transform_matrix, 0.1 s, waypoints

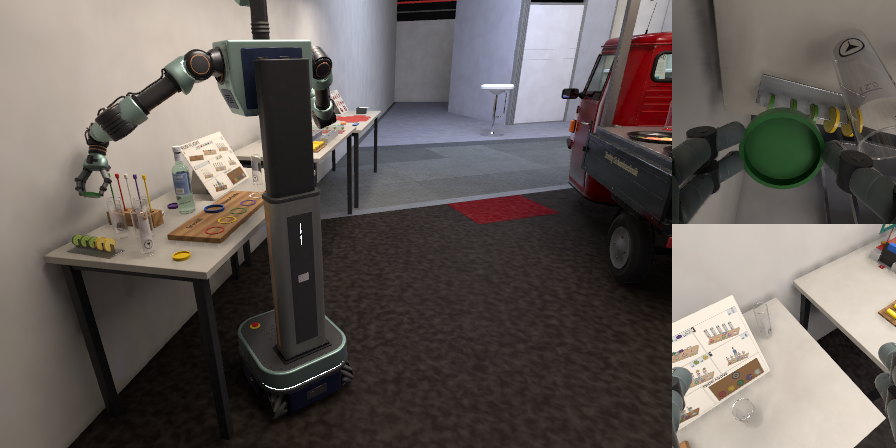R 580 -258 1296, 74 18 -64, 23 -97 0, 126, tips 0 -75 146, 12 74 147, -12 74 147. L 289 636 985, -41 32 -85, -60 -80 0, 53, tips 0 35 145, 12 -35 147, -12 -35 147. Base. Camera -1438 625 1430, 79 -49 -38, -53 -85 -2
right matrix: 0.628 0.227 0.745 0.580 0.145 -0.974 0.175 -0.258 0.765 -0.002 -0.644 1.296; gripper: 0.126; thumb: 0.000 -0.075 0.146; index: 0.012 0.074 0.147; middle: -0.012 0.074 0.147
left matrix: 0.682 -0.603 -0.415 0.289 -0.513 -0.798 0.315 0.636 -0.521 -0.002 -0.853 0.985; gripper: 0.053; thumb: 0.000 0.035 0.145; index: 0.012 -0.035 0.147; middle: -0.012 -0.035 0.147
base: 0.000 0.000 0.000

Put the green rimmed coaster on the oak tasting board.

right matrix: 0.628 0.227 0.744 0.580 0.144 -0.974 0.176 -0.259 0.765 -0.004 -0.644 1.296
left matrix: 0.796 -0.412 -0.443 0.262 -0.362 -0.911 0.198 0.523 -0.485 0.003 -0.875 1.010; gripper: 0.039; thumb: 0.000 0.024 0.143; index: 0.012 -0.026 0.145; middle: -0.012 -0.025 0.146
base: 0.000 0.001 -0.001
